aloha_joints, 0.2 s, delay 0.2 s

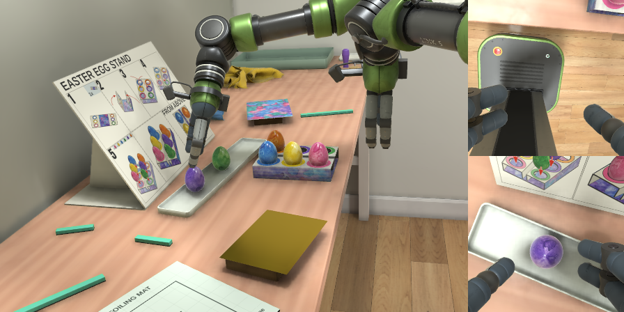R joints -14 15 68 44 -76 68, 575 -17 88, 28 11 -95, 36 -93 0, 55, tips 0 -37 145, 12 36 146, -12 36 146. L joints -50 -29 120 34 -55 130, 209 -26 142, 1 -14 -99, 2 -99 14, 65, tips 0 41 141, 12 -40 142, -12 -41 142. Torso joints 771. Base. Camera 141 859 462, 34 -86 -37, -94 -33 -9
[-0.870, -0.511, 2.095, 0.596, -0.964, 2.275, 0.51, 0.000, 0.041, 0.141, 0.012, -0.040, 0.142, -0.012, -0.041, 0.142, -0.243, 0.265, 1.181, 0.759, -1.328, 1.180, 0.44, 0.000, -0.037, 0.145, 0.012, 0.036, 0.146, -0.012, 0.036, 0.146, 0.771, 0.000, 0.000, 0.000]

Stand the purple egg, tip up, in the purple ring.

[-0.869, -0.511, 2.095, 0.598, -0.964, 2.274, 0.51, 0.000, 0.041, 0.141, 0.012, -0.040, 0.142, -0.012, -0.040, 0.141, -0.249, 0.276, 1.156, 0.765, -1.311, 1.171, 0.44, 0.000, -0.037, 0.145, 0.012, 0.036, 0.146, -0.012, 0.036, 0.147, 0.771, 0.000, 0.000, 0.000]
